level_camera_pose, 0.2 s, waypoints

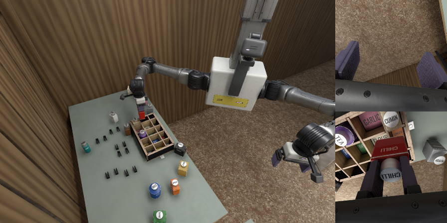R -171 761 819, -1 100 0, -32 0 95, 30. L 479 628 347, 0 100 0, -97 0 23, 94. Camera 961, 0 70 72, 100 0 0
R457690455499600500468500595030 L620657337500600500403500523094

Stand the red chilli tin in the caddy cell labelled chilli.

R487693432500600500457500590000
